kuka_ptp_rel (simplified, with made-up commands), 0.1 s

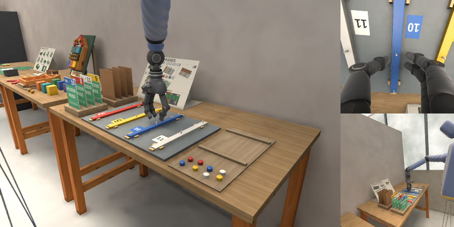R joints 94 43 -114 100 -69 -1 51, 753 -286 56, -2 0 -100, -9 100 0, 37, tips 0 -30 177, 15 29 179, -15 29 179. Torso joints 789. Base. Camera 111 -1090 444, 63 70 -35, 74 -67 -1

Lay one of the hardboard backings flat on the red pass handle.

PTP_REL {A1 0.90, A2 -0.48, A3 0.53, A4 1.71, A5 0.10, A6 -0.88, A7 2.52}
GRIP(133.7)
SET_thumb({thumb_x 0.0, thumb_y -11.9, thumb_z -2.0})
SET_index({index_x 0.0, index_y 8.3, index_z -1.6})
SET_middle({middle_x 0.0, middle_y 8.5, middle_z -1.6})
SET_torso({t1 -0.8})
